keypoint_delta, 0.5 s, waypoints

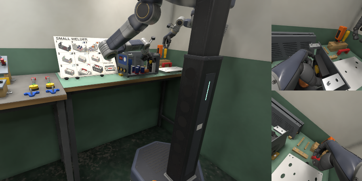R 281 67 1400, 0 100 0, -55 0 84, 8, tips 14 35 124, 23 58 125, 6 59 125, -10 40 66, -22 39 60. L 137 175 1277, 61 70 37, 51 1 -86, 50, tips 16 -3 125, 15 -91 125, 6 -45 62, -10 -43 56, -22 -42 51. Base. Camera 1104, 2 34 94, 100 -5 0

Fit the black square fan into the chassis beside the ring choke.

R501500500501500497496500504t500500500i500500500m500500500r500500500l500500499 L500500500503500496498500504t500504500i500496500m500500501r500500500l501501501 B500500500
